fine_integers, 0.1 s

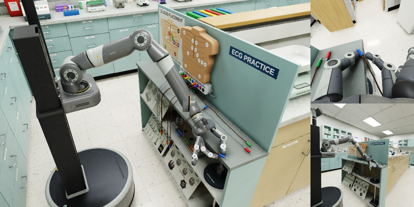R 574 -584 783, 7 -88 -48, -94 11 -33, 17, tips 0 -21 176, 30 125 157, 0 19 178, -30 123 159. Base. Camera 5 -1159 1580, 33 76 -56, 91 -42 -2
57395,-58423,78282,13685,-18694,11710,1652,0,-2125,17584,3034,12463,15677,0,1857,17784,-3035,12284,15872,0,0,0

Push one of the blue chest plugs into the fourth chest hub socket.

57208,-58394,78176,13261,-19162,12661,1678,0,-2127,17588,3034,12471,15668,0,1887,17795,-3034,12564,15599,1,1,0
